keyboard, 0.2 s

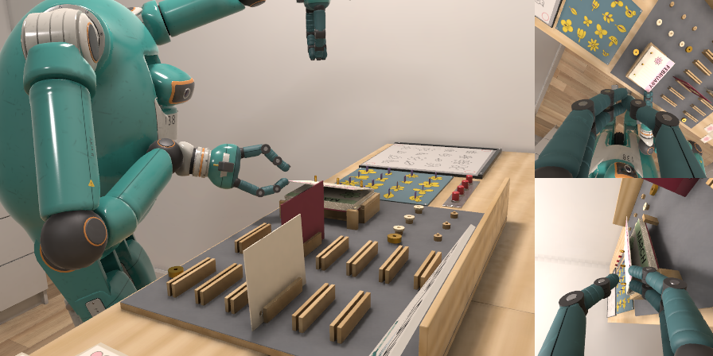R 16 272 1027, 97 22 8, -19 94 -28, 12, tips 0 -15 145, 12 14 147, -12 14 147. L 106 38 1136, 0 100 0, 3 0 -100, 0, tips 0 5 145, 12 -3 146, -12 -3 146. Base. Camera 375, -1 26 97, 100 5 0

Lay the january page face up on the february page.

R> d2 r5 s1 z2 index 0 1 0 middle 0 1 0
